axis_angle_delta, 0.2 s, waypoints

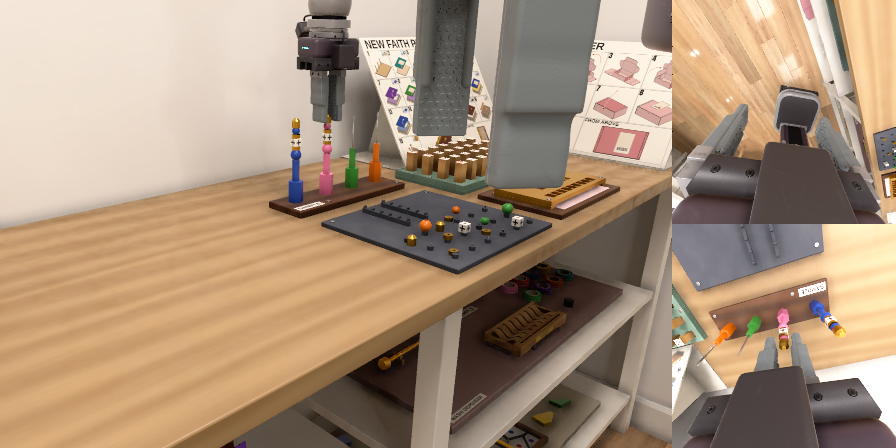R 434 -544 144, 0 1 -100, 84 54 0, 22. L 470 197 254, 0 0 -100, 0 -100 0, 94. Base. Camera 576 457 303, -15 -93 -33, -99 15 3

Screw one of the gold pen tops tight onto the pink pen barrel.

right position: 0.0 0.0 0.1; rotation: -0.51 0.76 -0.40 0.2
left position: 0.0 0.0 0.0; rotation: -0.71 -0.70 0.00 0.1
base: 0.0 0.0 0.0
